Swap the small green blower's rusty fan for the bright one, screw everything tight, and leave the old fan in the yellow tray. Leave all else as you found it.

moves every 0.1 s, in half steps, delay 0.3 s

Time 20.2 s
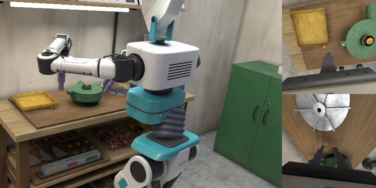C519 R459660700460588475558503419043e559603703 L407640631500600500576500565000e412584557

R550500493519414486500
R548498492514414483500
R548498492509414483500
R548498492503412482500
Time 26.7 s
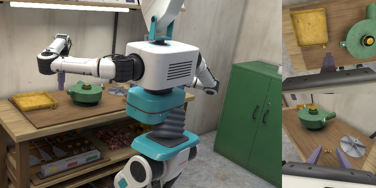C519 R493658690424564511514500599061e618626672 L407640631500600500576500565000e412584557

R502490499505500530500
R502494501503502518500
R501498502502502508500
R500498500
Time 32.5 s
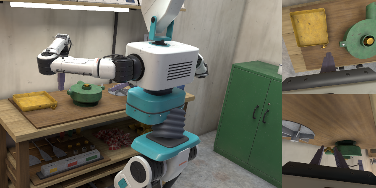C519 R472653692415551510485494401043e604607696 L407640631500600500576500565000e412584557

R501542498
R502534499e502526485
R500522500500500500513
R500512500
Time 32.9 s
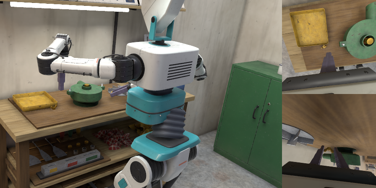C519 R471662692415552510489500401043e602611695 L407640631500600500576500565000e412584557

hold
R500500500
hold
hold
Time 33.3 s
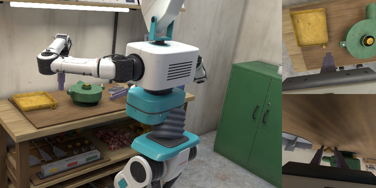C519 R471666692415552510489500401043e602615693 L407640631500600500576500565000e412584557

R500496500
R500476500
R500456500
R501450502
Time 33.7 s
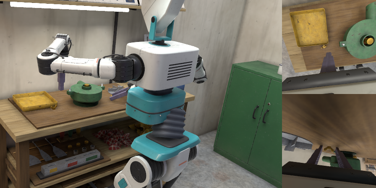C519 R471666692415552510489500401056e602615693 L407640631500600500576500565000e412584557

R500456500
R500474500
hold
hold
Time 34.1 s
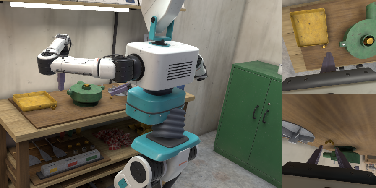C519 R472657692415552510489500401056e602611695 L407640631500600500576500565000e412584557

hold
R495476497483506505500 L489488493511498509515
R490450495463514509503 L477474486520498519535
R489424491444522508500 L473464481526498524500
R487406491427528507504 L472462483528498523538
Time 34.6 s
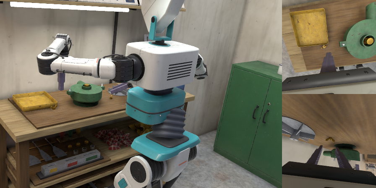C519 R472655692415552510489500401056e603609695 L407640631500600500576500565000e412584557

R488402489417530502500 L475466485525498522500
R492406486413530495500 L479474485520498517500
R495420483412532485500 L489486493511498509500
R497436482413532476503 L498494499
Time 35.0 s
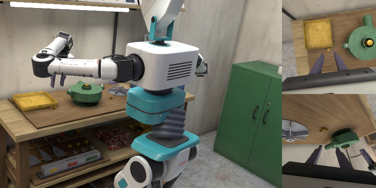C519 R469640691413549503474459412060e603605697 L402633628483597518575500566048e411582541

R496454480416532471500
R493466477421534467500
R490476474429536465500
R486486475437538464504
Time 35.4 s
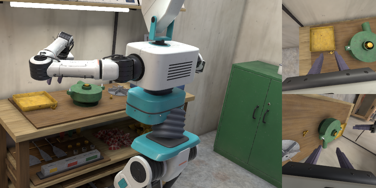C519 R468622687418556489450421465063e596601701 L399629626475593527574500567048e412582534

R482494476444540465500
R480498475449542463500
R476502476456544463500
R474504476462546465503
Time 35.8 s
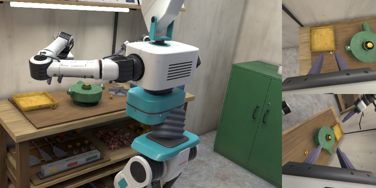C519 R466616682430567476429434524067e582600705 L399629626475593527574500567048e411582534

R474508476467548468500
R474512476472548469500
R473514479478550469500
R471516479483552472503
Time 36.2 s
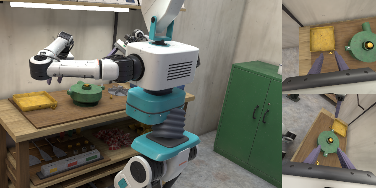C519 R461616676442576472431471566070e567598706 L399629626475593527574501567048e411582534

R471516479488554474500
R471518481491554478500
R470522482497558482500
R470524482500560485504
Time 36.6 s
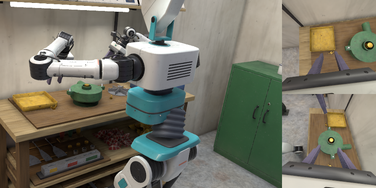C519 R455619671451585479458498591073e553594704 L399629626475593527574501567048e411582534

R470524484503560491500
R471524486507558496500
R475522487506550500500
R480520487505540503500
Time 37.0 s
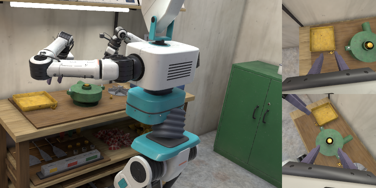C519 R448624667459591496501505600077e539591700 L399629626475593527574501567048e411582534

R485516492503530503500
R490510495503522503500
R495506497
R498502499501502502500
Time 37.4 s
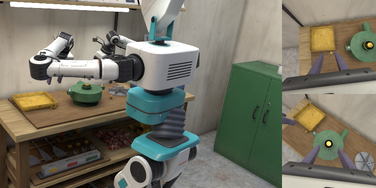C519 R443629664462591515538501592077e528590693 L399629626475593527574500567048e411582534

hold
R500500500500500500500
R498502501500500500497
R493520504
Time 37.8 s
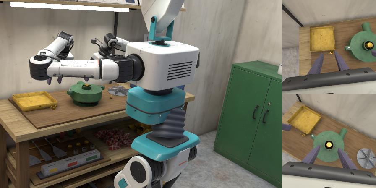C519 R441630664462590520548500588077e525591691 L399629626475593527574500567048e411582534

R486538508
R480544510
R480544510
R484540509
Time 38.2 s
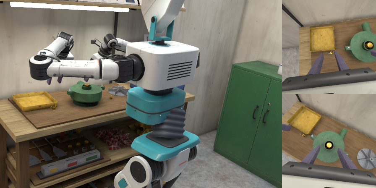C519 R440632664462590520548500588074e525592691 L399629626475593527574500567048e411582534

R488534508
R491522505500500500497
R495510504
hold
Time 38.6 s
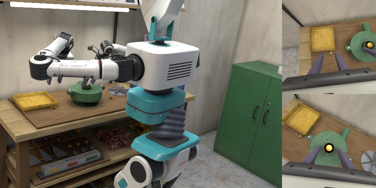C519 R436642666463591520548500588074e525596690 L399629626475593527574500567048e411582534

hold
R500500500500500500460
R500500500500500500460
R500500500500500500460
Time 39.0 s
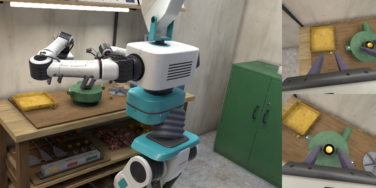C519 R435645667463591520548500588071e525597689 L399629626475593527574500567048e411582534

R500500500500500500490
R500498500500500500490
R500492500500500500490
R500482500
R500466500 L500500500
R498456499
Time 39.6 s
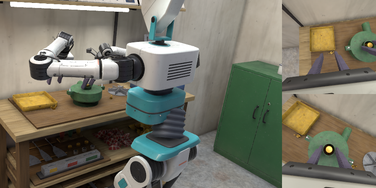C519 R435645667463591520548500588056e525597689 L399629626475593527574500567048e411582534

R499464498
hold
hold
R502494499
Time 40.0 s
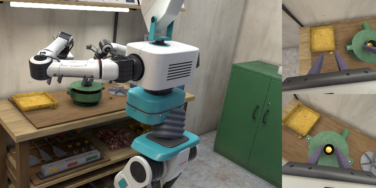C519 R435639667463591520548500588056e524595689 L399629626475593527574500567048e411582534

R502490499 L502498499500502500500
R509474502 L505496503495516504500
R520460504 L509494510490534507500
R555466515501500502500 L518496520483554511500
R587482524 L528498529477568513500
